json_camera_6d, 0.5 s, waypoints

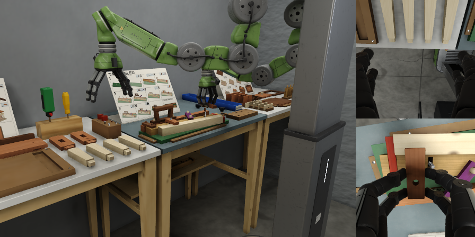R 158 -76 1469, 4 98 21, -80 15 -58, 22, tips 18 -19 147, 18 20 147, -18 20 146, -18 -19 146. L -243 -84 988, -1 96 27, 73 -18 66, 126, tips 18 74 147, 18 -74 147, -18 -74 147, -18 74 147. Base. Camera 436, 1 -96 -27
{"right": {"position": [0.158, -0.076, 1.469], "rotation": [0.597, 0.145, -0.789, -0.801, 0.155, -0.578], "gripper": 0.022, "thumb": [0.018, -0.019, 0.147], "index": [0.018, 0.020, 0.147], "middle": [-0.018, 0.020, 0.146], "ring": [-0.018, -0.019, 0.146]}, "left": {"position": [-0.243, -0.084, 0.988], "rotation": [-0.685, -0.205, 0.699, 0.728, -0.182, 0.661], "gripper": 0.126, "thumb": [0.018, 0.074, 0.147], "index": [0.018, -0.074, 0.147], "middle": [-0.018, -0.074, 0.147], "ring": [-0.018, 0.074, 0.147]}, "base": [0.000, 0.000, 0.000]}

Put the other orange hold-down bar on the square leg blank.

{"right": {"position": [0.142, -0.068, 1.473], "rotation": [0.581, 0.111, -0.807, -0.812, 0.148, -0.564], "gripper": 0.007, "thumb": [0.018, -0.001, 0.140], "index": [0.018, -0.004, 0.137], "middle": [-0.018, -0.003, 0.137], "ring": [-0.018, 0.002, 0.137]}, "left": {"position": [-0.244, -0.084, 0.989], "rotation": [-0.685, -0.203, 0.699, 0.728, -0.182, 0.661], "gripper": 0.126, "thumb": [0.018, 0.074, 0.147], "index": [0.018, -0.074, 0.147], "middle": [-0.018, -0.074, 0.147], "ring": [-0.018, 0.074, 0.147]}, "base": [0.000, 0.000, 0.000]}
